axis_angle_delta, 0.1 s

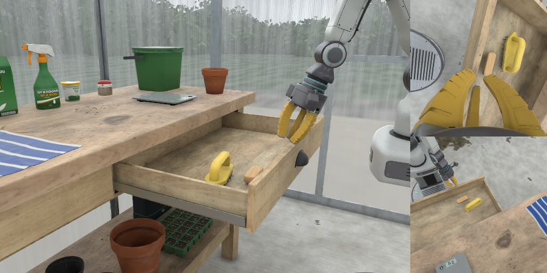R 378 179 142, 33 18 -93, 78 50 37, 20. Camera 144 1074 411, 47 -84 -28, -87 -49 1

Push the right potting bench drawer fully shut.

position: -4.1 0.3 -2.3; rotation: -0.40 0.69 0.60 5.9; gripper: 0.0
